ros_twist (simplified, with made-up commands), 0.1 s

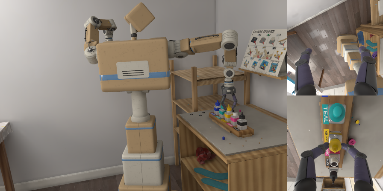R 76 -580 133, 0 0 -100, 34 -94 0, 28, tips 0 -23 146, 0 22 146. L 454 280 450, 0 0 -100, 0 -100 0, 126, tips 0 75 146, 0 -74 147. Base. Camera -1634 -292 679, 96 15 -24, 14 -99 -8

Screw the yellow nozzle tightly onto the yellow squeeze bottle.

right_twist: {linear: {x: -0.001, y: 0.000, z: 0.006}, angular: {x: -0.04, y: 0.00, z: -0.03}}
right_gripper: {position: 0.029}
right_thumb: {thumb_x: 0.000, thumb_y: -0.037, thumb_z: 0.007}
right_index: {index_x: 0.000, index_y: 0.047, index_z: 0.006}
left_twist: {linear: {x: 0.000, y: 0.000, z: 0.000}, angular: {x: 0.00, y: 0.00, z: 0.00}}
left_gripper: {position: 0.126}
left_thumb: {thumb_x: 0.000, thumb_y: 0.000, thumb_z: 0.000}
left_index: {index_x: 0.000, index_y: 0.000, index_z: 0.000}
cmd_vel: {linear: {x: 0.000, y: 0.000}, angular: {z: 0.00}}
